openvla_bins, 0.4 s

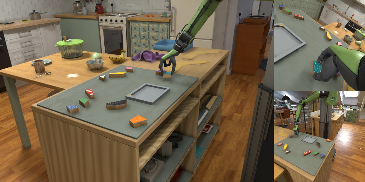R 180 -108 1361, 5 96 27, -95 -4 32, 31, tips 15 23 124, 24 70 125, 6 68 125, -10 40 60. Base. Camera 516, -3 -91 -40

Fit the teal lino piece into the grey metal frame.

104 125 104 127 174 139 43 128 128 128 128 128 128 128 128 128 128 129 125 128 128 128
